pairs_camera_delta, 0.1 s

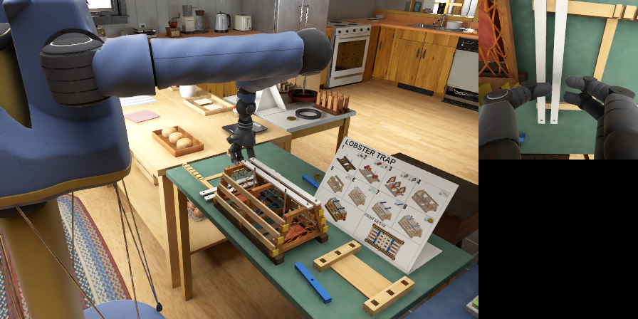R 17 32 1522, -3 89 46, -56 -40 73, 20, tips 0 -22 159, 15 21 160, -15 20 160. Camera 1575, 1 -89 -45

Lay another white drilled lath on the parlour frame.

position x=-1 y=+27 z=+14 rotation rx=+0.3 ry=+0.0 rz=-0.2 grip=+1 thumb thumb_x=+0 thumb_y=+0 thumb_z=+0 index index_x=+0 index_y=+0 index_z=+0 middle middle_x=+0 middle_y=+1 middle_z=+0
